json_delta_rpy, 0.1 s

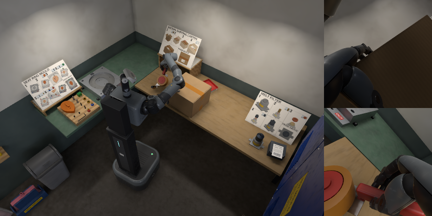R 646 -5 197, 8 -5 -100, 9 100 -4, 16, tips 14 28 124, 25 61 125, 6 61 125, -14 43 56. L 403 -238 146, 62 -42 -66, -55 37 -75, 96, tips 16 37 106, 32 -130 106, 6 -131 108, -20 -130 103. Base. Camera -922 -904 1694, 56 34 -75, 50 -87 -2

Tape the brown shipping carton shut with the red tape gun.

{"right": {"position": {"x": 1.2, "y": -0.2, "z": -3.8}, "rotation": {"roll": 0.6, "pitch": 0.9, "yaw": -0.1}, "grip": 0.02, "thumb": {"thumb_x": 0.9, "thumb_y": 0.7, "thumb_z": 0.0}}}
